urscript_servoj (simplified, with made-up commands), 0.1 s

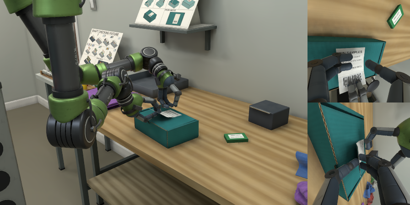R joints -43 -9 110 -15 -85 43, 480 -5 103, 88 -1 -47, 47 -1 88, 0, tips 0 -6 144, 12 6 146, -12 7 146. L joints -9 16 82 63 -85 100, 561 -12 103, 1 -40 -91, -1 -91 40, 26, tips 0 22 129, 12 -21 131, -12 -21 131. Torso joints 676. Base. Camera -178 -958 575, 53 77 -35, 82 -58 -4
right: servoj([-0.7470, -0.1626, 1.9264, -0.2617, -1.4803, 0.7457])
right: rq_move(255)
right: set_thumb([0.000, -0.006, 0.144])
right: set_index([0.012, 0.006, 0.146])
right: set_middle([-0.012, 0.007, 0.146])
left: servoj([-0.1622, 0.2779, 1.4364, 1.0945, -1.4884, 1.7532])
left: rq_move(202)
left: set_thumb([0.000, 0.022, 0.129])
left: set_index([0.012, -0.021, 0.131])
left: set_middle([-0.012, -0.021, 0.131])
set_torso([0.676])
set_base([0.000, 0.000, 0.0000])

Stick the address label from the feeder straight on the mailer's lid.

right: set_thumb([0.000, -0.001, 0.142])
right: set_index([0.012, -0.001, 0.142])
right: set_middle([-0.012, -0.001, 0.142])
left: servoj([-0.1951, 0.2821, 1.3831, 1.0973, -1.4338, 1.7221])
left: rq_move(201)
left: set_thumb([0.000, 0.023, 0.129])
left: set_index([0.012, -0.021, 0.130])
left: set_middle([-0.012, -0.021, 0.130])
